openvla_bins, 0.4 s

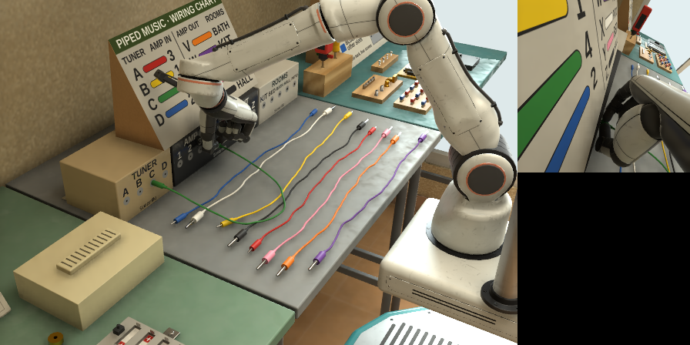R -102 -57 1542, -17 78 61, 56 -43 71, 0, tips 23 59 154, 25 85 156, 9 64 89, -14 61 79, -31 60 72. Base. Camera 800, 0 -85 -52

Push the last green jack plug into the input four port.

132 123 120 127 126 128 5 128 122 128 127 133 128 128 127 130 128 128 129 128 127 129 128 128 128
